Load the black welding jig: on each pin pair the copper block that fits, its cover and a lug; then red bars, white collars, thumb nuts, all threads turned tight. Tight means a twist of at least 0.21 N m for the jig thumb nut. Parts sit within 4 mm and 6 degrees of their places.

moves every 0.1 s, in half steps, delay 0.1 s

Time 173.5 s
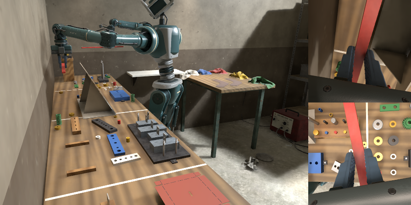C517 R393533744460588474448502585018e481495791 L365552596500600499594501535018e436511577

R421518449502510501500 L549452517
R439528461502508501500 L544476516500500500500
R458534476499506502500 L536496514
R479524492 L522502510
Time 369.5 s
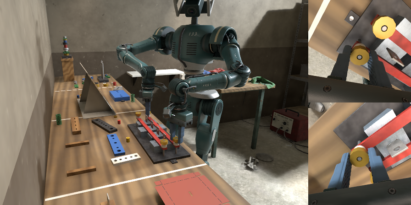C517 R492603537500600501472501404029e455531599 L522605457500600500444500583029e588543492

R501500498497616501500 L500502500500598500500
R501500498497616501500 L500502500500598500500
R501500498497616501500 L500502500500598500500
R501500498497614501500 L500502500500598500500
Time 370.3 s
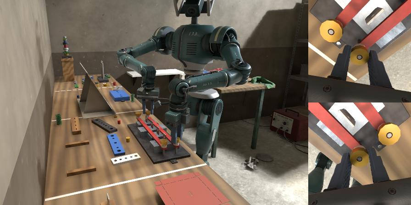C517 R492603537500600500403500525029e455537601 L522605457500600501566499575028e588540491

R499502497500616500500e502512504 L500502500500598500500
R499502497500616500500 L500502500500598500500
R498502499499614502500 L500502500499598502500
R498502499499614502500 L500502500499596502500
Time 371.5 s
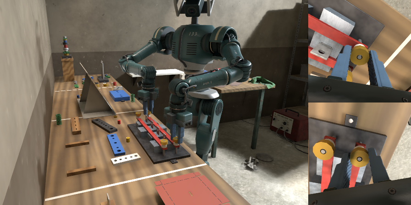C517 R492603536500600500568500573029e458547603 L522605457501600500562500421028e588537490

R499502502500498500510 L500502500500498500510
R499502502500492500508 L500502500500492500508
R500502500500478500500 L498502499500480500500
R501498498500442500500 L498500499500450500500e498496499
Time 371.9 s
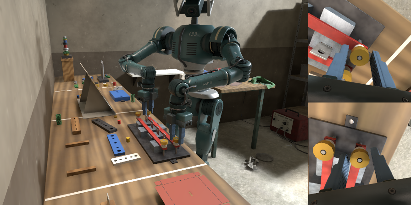C517 R492603537500600500565499576037e458547604 L522606457501600501565500424036e588538490

R501498498500406500500 L500500500500422500500
R500500500500388500500 L501498498500406500500
R500500500500386500500 L500500500500404500500
R500500500500386500500 L500500500500404500500
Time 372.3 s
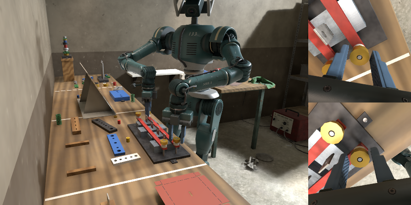C517 R492603537500600500495500600037e457543602 L522606457500600500597500478036e588538490

R500498500500386500500 L500500500501404498500
R500500500500386500500 L500498500501402498500e499502502
R500500500500386500500 L500500500500402500500
R500500500502386501500 L500500500500404500500
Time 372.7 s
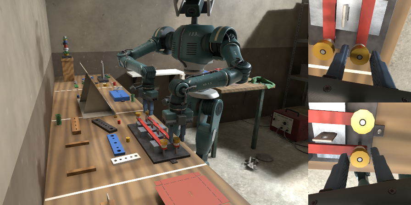C517 R492603537501600500431500573037e456540602 L522606457501600501593499537036e588539491

R500500500502386501500 L500500500500404500500
R501500498500386500500 L500500500500404500500
R500500500500384500500 L500500500500402500500e500500500
R500500500500384500500 L499500502503402499500
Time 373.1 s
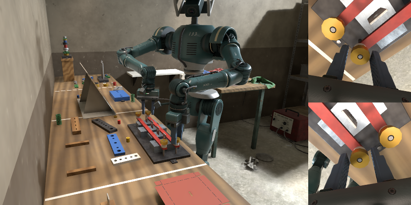C517 R492603537500600500400500500037e455536600 L522606457500600500548500588036e588540491

R500500500500386500500 L498498499503402499500
R500500500500386500500 L500502500501404498500
R500500500500386500500 L500500500498404499500
R500498500502386501500 L500500500500404500500
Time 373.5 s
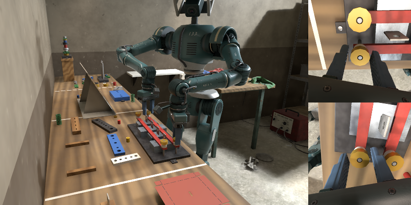C517 R492603537500600500440500420037e455532600 L522606457500600501472500596036e588542492

R500498500502386501500 L501500498500402500500
R500500500500386500500 L500500500501402498500e499504502
R500500500500386500500 L500500500500404500500
R500500500502384501500 L500498500500404500500
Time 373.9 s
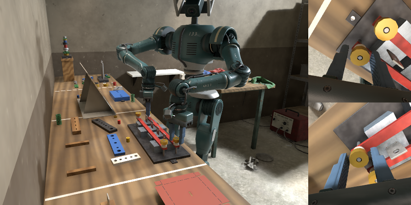C517 R492603537500600500507500400037e455530599 L522606457501600501422500562036e587543492

R501500498502384501500 L501500498500404500500
R500500500502386501500 L500500500502402501500
R499500502500386500500 L500502500500402500500e499504502
R500500500500386500500 L499500502501404498500
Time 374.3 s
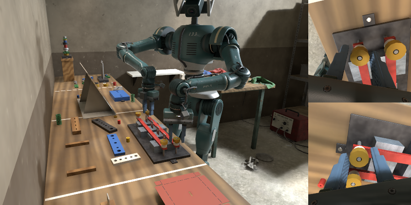C517 R492603537500600500578500437037e455528598 L522606457500600501400500498036e588545493

R500500500502394501500 L497498501500410500500
R500500500502430501500 L500500500500442500500
L503500499500478500500
L500500500
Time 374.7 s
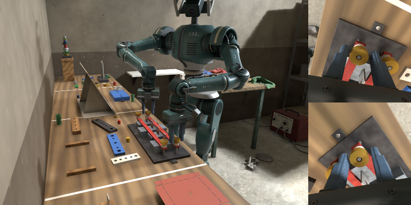C517 R492603537500600500600500494037e455526598 L522606457500600500414501449036e587546493

L500500500500500500500
hold
R500500500500502500463 L500500500500502500463
R500500500500508500500 L500500500500508500500
R500500500500520500500 L500500500500520500500
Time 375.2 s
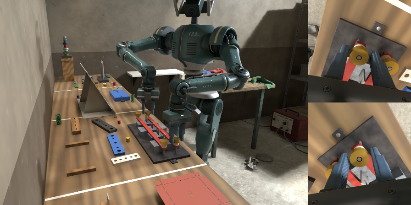C517 R492603537500600500600500493030e455526598 L522606457500600501414501450028e587546493

R500500500500556500500 L498500499500548500500
R500500500498592499500 L498500499500578500500
R501500498498610499500 L500500500499594502500
R501500498498612499500 L500500500499598502500
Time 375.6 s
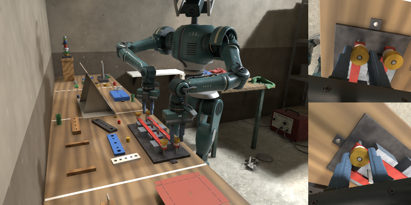C517 R492603537500600500586500449029e455528598 L522606457501600501401501488027e587545493

R501500498498614499500 L500500500500596500500e502488494
R501500498498614499500 L500500500500596500500
R501500498498614499500 L500500500499596502500
R501500498498614499500 L500500500499596502500
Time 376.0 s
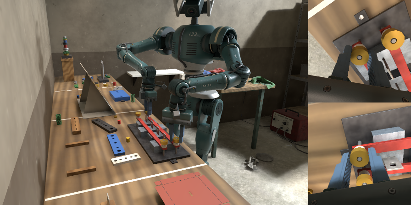C517 R492603537500600501531501405029e455530598 L522606457501600501411500546027e587543492

R501502498497614501500 L500500500499596502500
R501502498497614501500 L500502500500596500500
R501502498496614500500 L500502500500596500500e502488497
R501502498496614500500 L501502498499596502500
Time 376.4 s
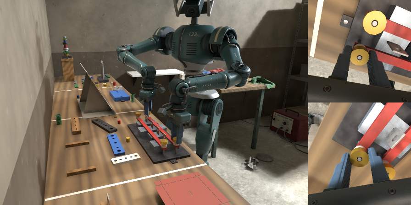C517 R492603537500600501453501412029e455532599 L522606457501600501461500592027e587542492

R501502498497614501500 L501502498499596502500
R501502498498614499500 L501502498499598502500
R501502498497614501500 L501502498500598500500
R501502498500614500500e503506499 L501502498500600500500
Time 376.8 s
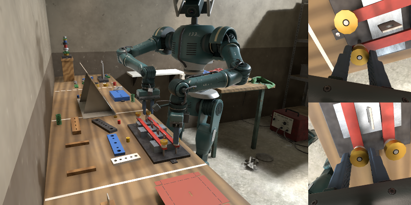C517 R492603537500600500401500484029e455536601 L522606457500600501535499594028e588540491

R501502498500614500500 L500502500499600502500
R501502498500616500500 L500502500499600502500
R500502500498616499500 L500502500500600500500
R502502501500614500500 L500500500500600500500e498488496
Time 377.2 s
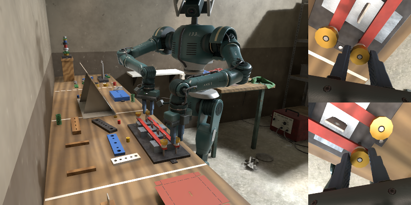C517 R492603537500600500421500561028e455538601 L522606457500600501587500549028e588539491

R502502501500614500500 L500500500499598502500
R502502501500616500500 L500500500499598502500
R502502501500616500500 L500500500499600502500
R503502499500616500500 L500500500499600502500
